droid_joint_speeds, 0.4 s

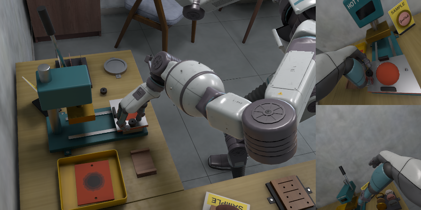R joints 59 29 -9 124 55 -64 63, 717 -92 431, 22 89 -41, 96 -12 25, 119, tips 21 -14 152, 30 130 154, 6 130 155. L joints 117 63 -113 127 -139 83 -69, 620 309 85, 0 -1 -100, -80 -61 0, 36, tips 22 -30 153, 34 -86 155, 9 -86 155. Torso joints 456. Camera 621 1085 1017, -7 -68 -73, -100 1 9

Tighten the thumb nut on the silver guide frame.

[0.01, 0.00, 0.00, 0.01, -0.01, -0.01, 0.01, 0.00, 0.000, 0.000, 0.000, 0.000, 0.000, 0.000, 0.000, 0.000, 0.000, 0.05, -0.17, -0.03, -0.09, 0.27, 0.32, 0.57, 0.69, 0.000, 0.000, 0.000, 0.000, 0.000, 0.000, 0.000, 0.000, 0.000, -0.003]
